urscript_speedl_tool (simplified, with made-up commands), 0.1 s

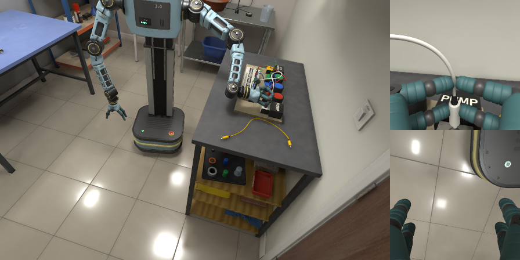R -490 1163 1215, 0 100 0, 100 0 -4, 112, tips 19 -66 131, 19 66 131, -19 66 131, -19 -66 131. L 470 645 893, 99 2 -12, -12 0 -99, 0, tips 19 7 109, 19 -8 109, -19 -12 108, -19 11 108. Base. Camera 1612, 7 72 69, 100 -9 0

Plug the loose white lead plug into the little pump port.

right: speedl(in_tool([0.000, 0.000, 0.000, 0.00, 0.00, 0.00]), a=5)
right: rq_move(0)
right: set_thumb([0.000, 0.000, 0.000])
right: set_index([0.000, 0.000, 0.000])
right: set_middle([0.000, 0.000, 0.000])
right: set_ring([0.000, 0.000, 0.000])
left: speedl(in_tool([0.000, 0.000, 0.000, 0.00, 0.00, 0.00]), a=5)
left: rq_move(254)
left: set_thumb([0.000, 0.000, 0.000])
left: set_index([0.000, 0.000, 0.000])
left: set_middle([0.000, 0.000, 0.000])
left: set_ring([0.000, 0.000, 0.000])
set_base([0.000, 0.000, 0.00])
